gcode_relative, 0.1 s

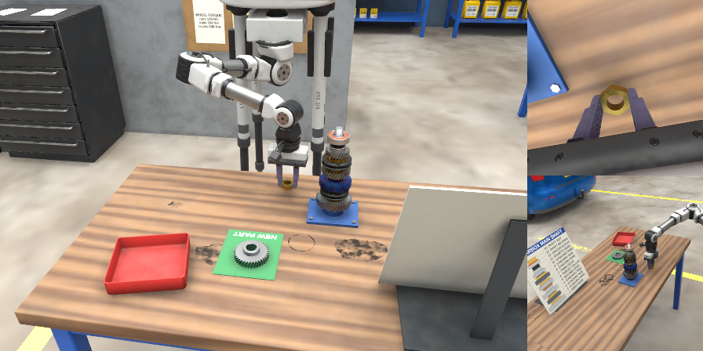R 678 107 40, 0 -1 -100, -6 -100 1, 35. Base. Camera 1751 242 726, -84 -16 -52, -18 98 -2

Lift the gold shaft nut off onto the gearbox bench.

G91 G1 X-0.4 Y-0.6 Z-6.6 A0.1 B-0.4 C-0.5 S25.6
